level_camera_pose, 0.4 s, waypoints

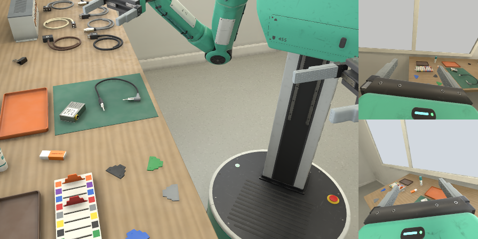R -207 360 934, -55 7 -83, -84 -7 54, 109. L 212 297 449, -98 7 -17, -16 7 98, 110. Camera 1418, 0 61 79, 100 0 0
R448590484445507417416493554109 L553574362402507483484507598110

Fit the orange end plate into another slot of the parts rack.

R445592479445518418416494555029
